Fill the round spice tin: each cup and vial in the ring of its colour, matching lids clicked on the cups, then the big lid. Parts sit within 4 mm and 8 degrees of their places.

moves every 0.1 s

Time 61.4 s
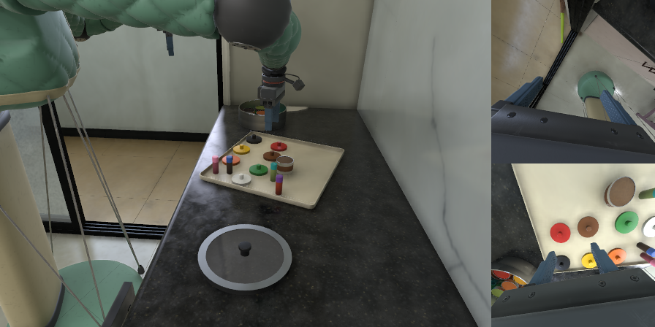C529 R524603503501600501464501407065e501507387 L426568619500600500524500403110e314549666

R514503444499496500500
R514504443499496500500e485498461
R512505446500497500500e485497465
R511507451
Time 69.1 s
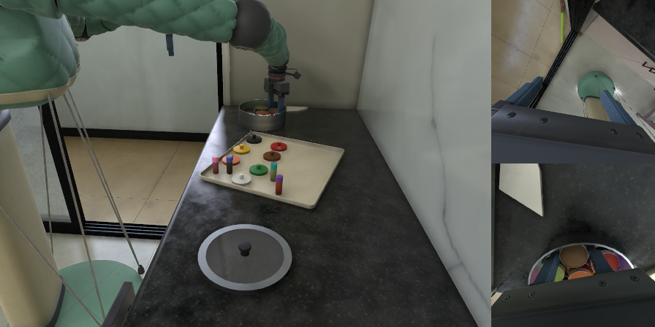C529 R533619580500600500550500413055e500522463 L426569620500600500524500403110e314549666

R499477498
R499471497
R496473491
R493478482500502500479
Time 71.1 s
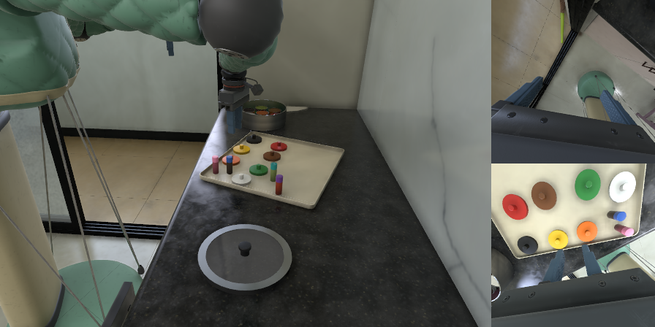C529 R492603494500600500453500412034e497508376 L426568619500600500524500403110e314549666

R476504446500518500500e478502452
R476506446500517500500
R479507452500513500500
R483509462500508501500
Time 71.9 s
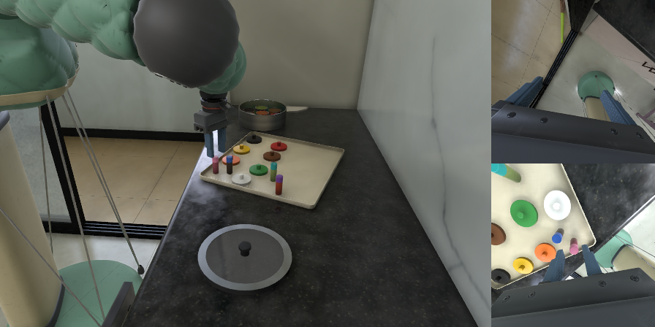C529 R481609469500600500434500425034e482512351 L426569620500600500524500403110e314549666

hold
hold
R499504497
R499509497501500500500
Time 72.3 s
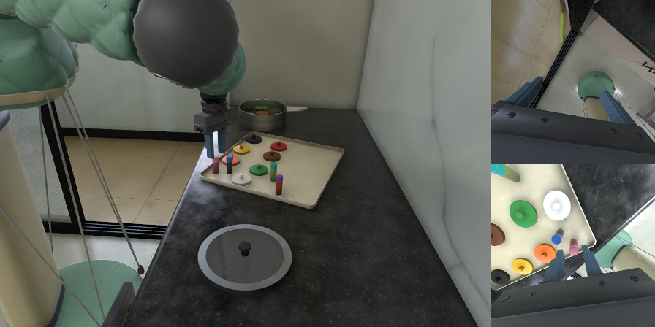C529 R481611469500600500434500425034e482512350 L426568619500600500523500403110e314549666

R499512498
R499511498
R499506499
hold
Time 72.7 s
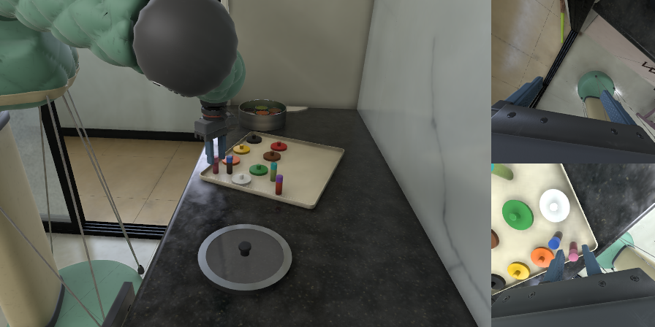C529 R481615468500600500434500425034e482514351 L426569620500600500524500403110e314549666

hold
hold
R499499499500500500476
hold
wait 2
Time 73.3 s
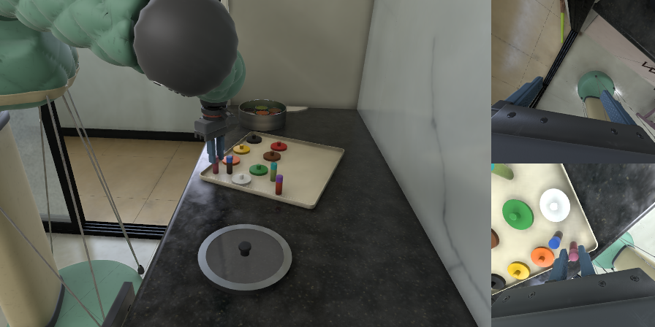C529 R481615468500600500434500425017e482514351 L426569619500600500524500403110e314549666

hold
hold
R499496499
R499491499e502495502
R500483503e505490506
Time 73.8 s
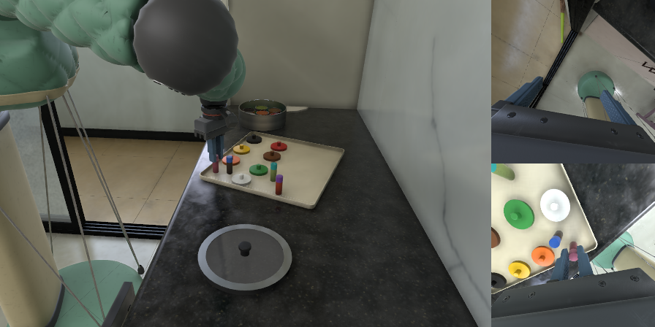C529 R481613468500600500434500425016e482513351 L426569619500600500524500403110e314549666

R502476511500501500500
R505474525500502500500
R509476539500503500500
R511480549500503500500
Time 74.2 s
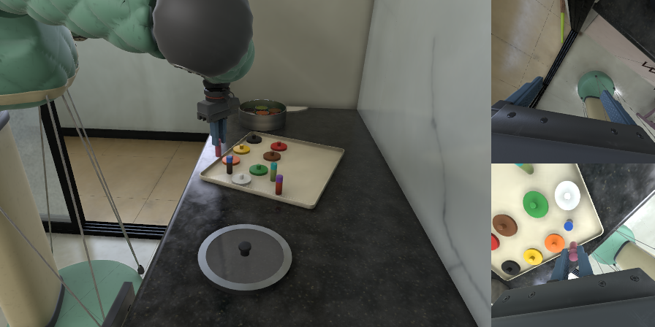C529 R483603479500600500432500427016e488510359 L426568619500600500524500403110e314549666

R512483552500504500500e527497553
R512486554500505500500
R512487554501505500500
R511490553501504500500
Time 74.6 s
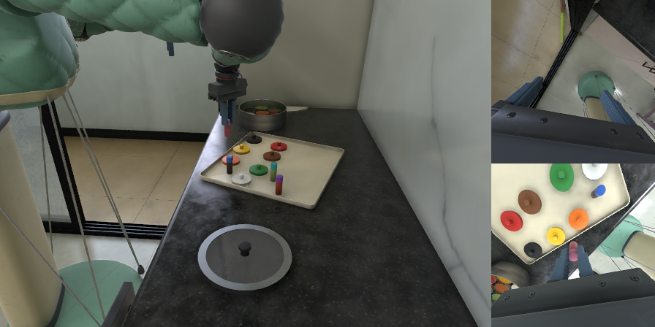C529 R489598501499600499427499432016e498509380 L426569620500600500523500403110e314549666

R512491554501504499500
R512493555500505499500e515502557
R512493555500505499500e512503559
R512494554501504500500e509502555
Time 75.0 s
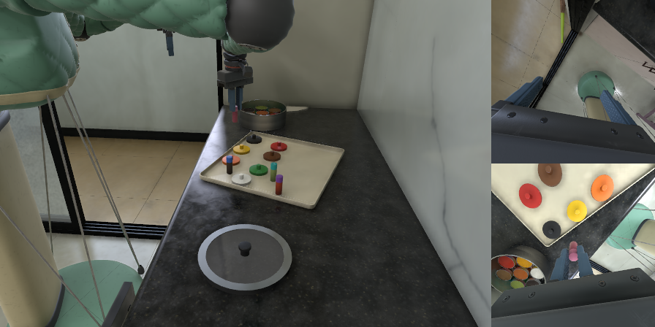C529 R495595524500600499423500436016e504510402 L426569620500600500524500403110e314549666

R512495555501504500500e506506556
R512495555501505499500e504506557
R511496554501505499500e502505556
R512497556501505500500
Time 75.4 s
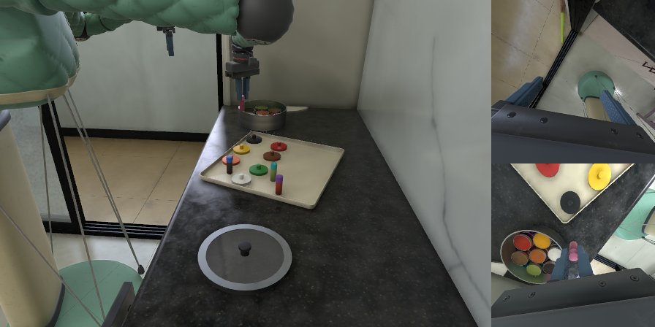C529 R500594548500600500419500442016e507511425 L426569620500600500524500403110e314549666

R512497554500504500500
R512499555500504499500
R513500555501505499500
R512502551501504499500
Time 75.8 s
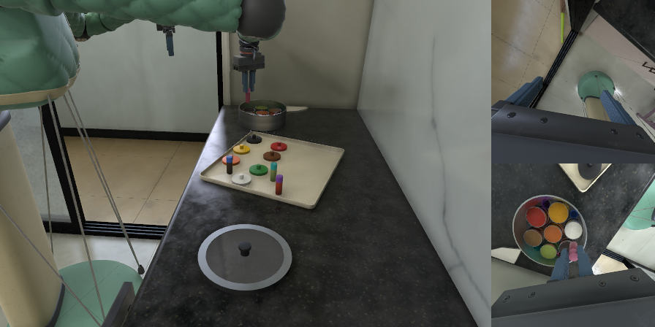C529 R505594568500600499416499446016e505513447 L426569620500600500524500403110e314549666

R510503544501503499500
R507504534
R505505521
R503504509
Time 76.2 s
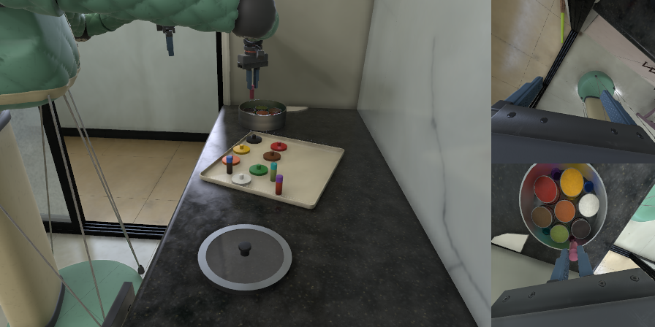C529 R510596587500600500414500450016e502515462 L426569620500600500524500403110e315549666

R501502501500500500500
hold
R499498498
hold
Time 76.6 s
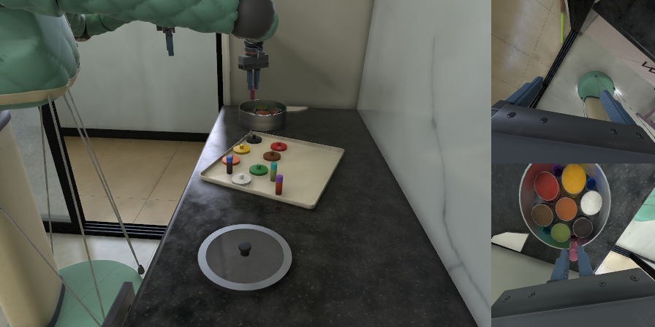C529 R510597587500600500414500450016e502516463 L426568619500600500524500403110e315549666

hold
R499505499
R499513499
R498524500
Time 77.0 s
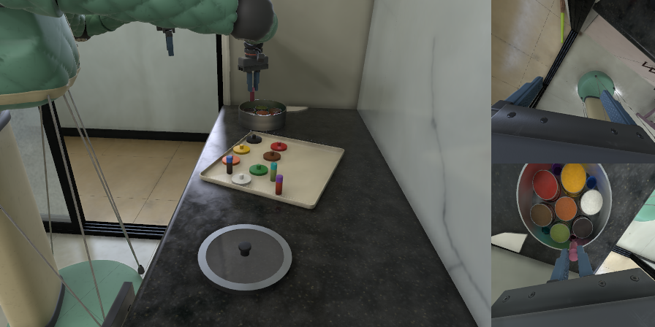C529 R510600587500600500414500450016e501517463 L426569620500600500524500403110e314549666

R498530500
R498528500
R499521499
R499514499
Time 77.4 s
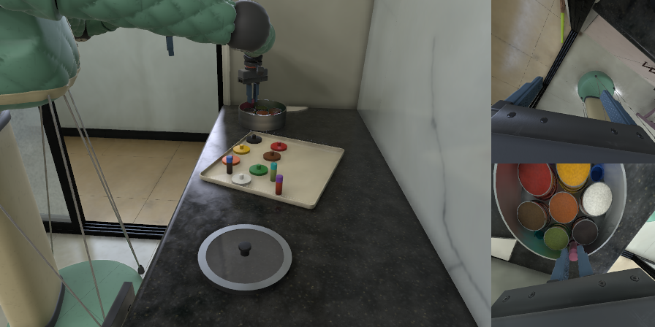C529 R510611588500600500414500450016e499524465 L426569620500600500524500403110e315549666

R499511499
R499506499
hold
hold
R500499498500500500510
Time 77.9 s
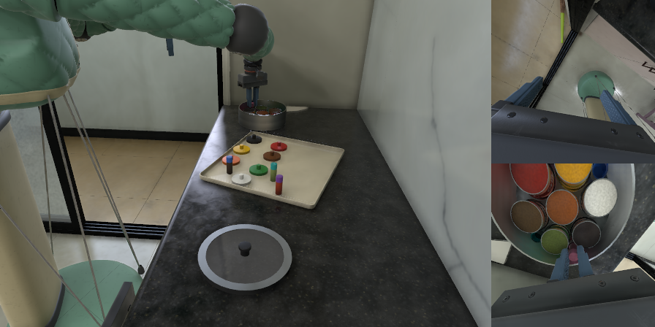C529 R510615588500600500414500450016e499525466 L426569620500600500524500403110e315549666

R500499499500500500506
hold
hold
R499498498
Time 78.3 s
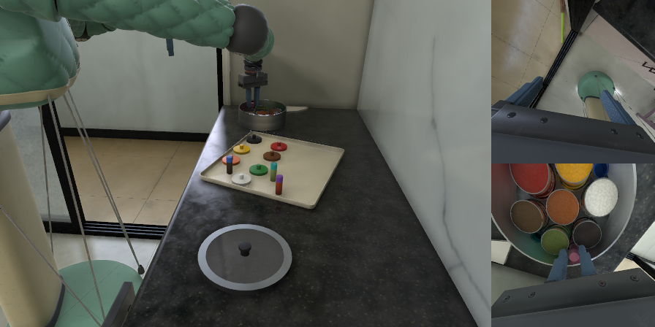C529 R510615588500600500414500450022e499526466 L426569620500600500524500403110e315549666

R499497498
R499494498
R499489499
R499484497
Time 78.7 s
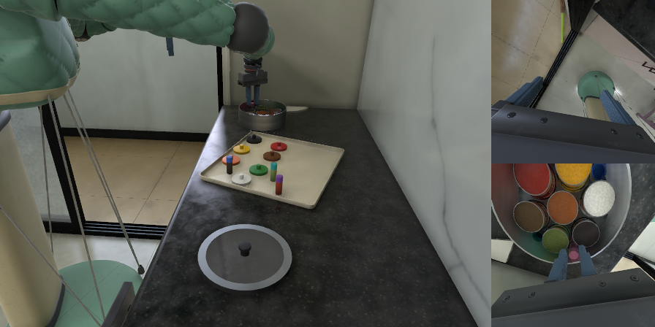C529 R510612588500600500414500450022e499524465 L426569620500600500524500403110e315549666

R500481492
R501481481
R503484466
R505487452500500500511
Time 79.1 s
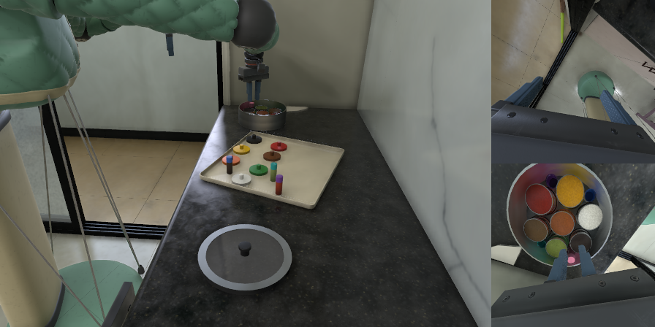C529 R511606578500600500414500450022e502520457 L426569620500600500523500403110e315549666

R505490445
R505492440
R505494440
R506495439
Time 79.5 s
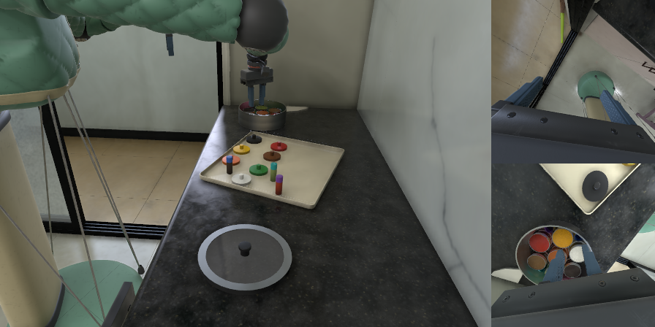C529 R513603557500600500414500449033e506517434 L426568619500600500524500403110e314549666

R505496441
R505497441
R506498439e497494449
R505498440e495492450
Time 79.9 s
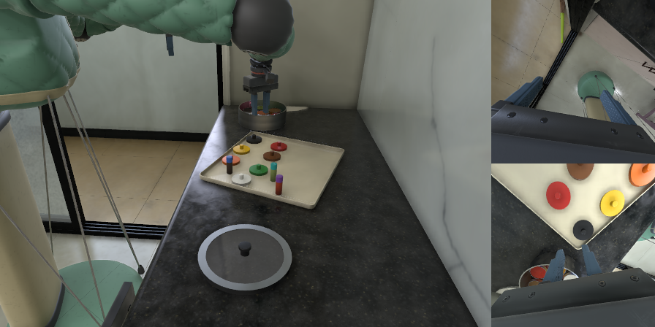C529 R515602529500600500414500449033e505514410 L426568619500600500524500403110e314549666

R505498440
R505499440
R506499439
R506499440
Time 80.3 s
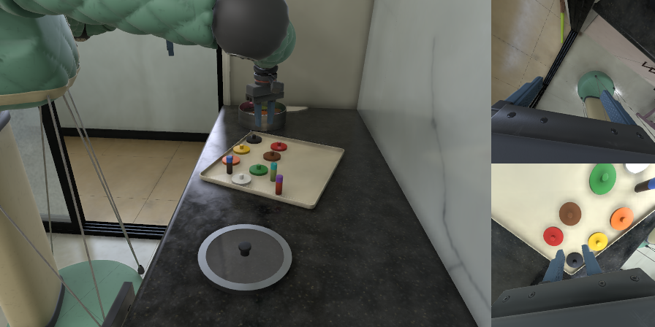C529 R517602504500600500414500449033e500512387 L426568619500600500524500403110e314549666

R506500441
R505501441e482494454
R505501439e480493454
R506501440e478494455
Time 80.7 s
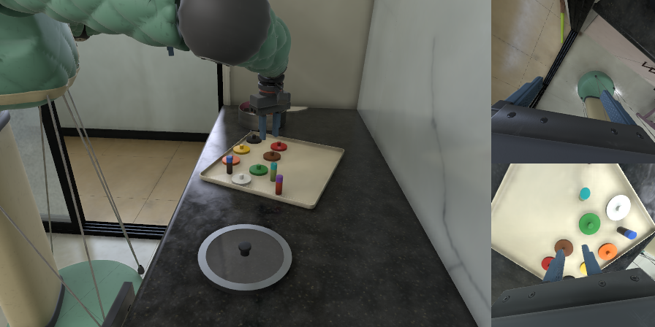C529 R519603480500600500414500449033e492509366 L426569619500600500524500403110e314549666

R506503439e475498455
R506503441e475496459
R505504440
R505505443
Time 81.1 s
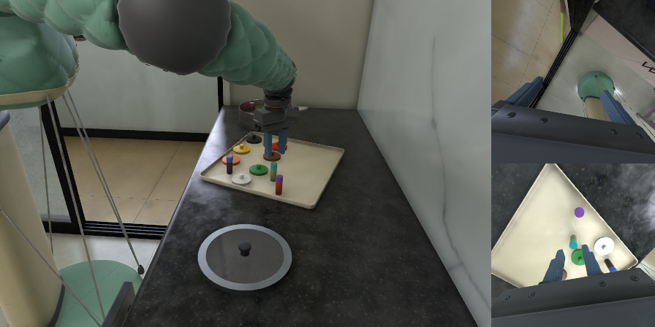C529 R522605455500600500414500449033e480507346 L426569619500600500524500403110e314549665

R504507451
R503508465
R502509479
R500507492
